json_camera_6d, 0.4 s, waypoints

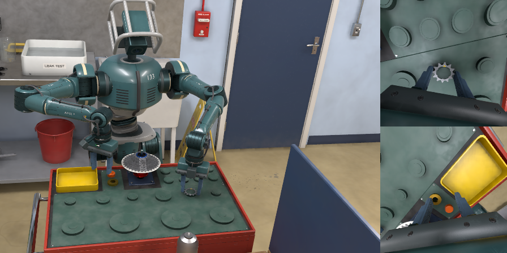R -327 154 1596, -9 90 43, -92 -24 30, 54. L 3 237 1618, -9 90 43, 97 17 -15, 51. Base. Camera 1898, 9 -90 -43
{"right": {"position": [-0.327, 0.154, 1.596], "rotation": [-0.375, 0.369, -0.850, -0.922, -0.241, 0.302], "gripper": 0.054}, "left": {"position": [0.003, 0.237, 1.618], "rotation": [0.206, -0.408, 0.889, 0.975, 0.168, -0.148], "gripper": 0.051}, "base": [0.000, 0.000, 0.000]}

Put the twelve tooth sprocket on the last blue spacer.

{"right": {"position": [-0.327, 0.154, 1.596], "rotation": [-0.375, 0.369, -0.850, -0.922, -0.241, 0.303], "gripper": 0.054}, "left": {"position": [-0.061, 0.100, 1.589], "rotation": [0.068, -0.425, 0.903, 0.994, 0.108, -0.023], "gripper": 0.042}, "base": [0.000, 0.000, 0.000]}
